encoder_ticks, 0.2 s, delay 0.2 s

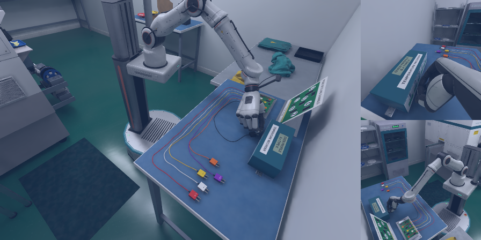R joints 11 49 82 -83 48 146, 801 -294 32, 55 -14 -82, -26 -97 -1, 0, tips 24 56 155, 26 75 156, 9 61 105, -14 57 93, -30 55 84. Torso joints 567. Base. Camera 628 -949 615, -25 67 -70, 92 39 3
2178,2608,2981,1104,2594,3711,0,24,56,155,26,75,156,9,61,105,-14,57,93,-30,55,84,567,0,0,2048

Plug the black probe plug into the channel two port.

2189,2575,3039,1068,2546,3737,15,24,41,155,24,92,156,9,62,106,-14,57,94,-30,55,85,567,0,0,2048
